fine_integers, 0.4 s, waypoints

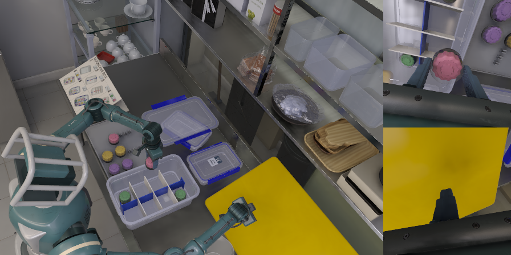R 758 -276 152, 62 17 -76, 0 97 22, 0. L 477 111 198, 1 -1 -100, 0 100 -1, 57. Base. Camera 55 -693 1508, 40 52 -76, 86 -49 11
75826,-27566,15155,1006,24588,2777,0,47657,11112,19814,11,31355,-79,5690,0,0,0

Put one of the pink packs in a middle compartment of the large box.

75816,-27551,15241,1002,24582,2786,0,48831,8471,11940,-99,31275,77,4711,0,-53,1
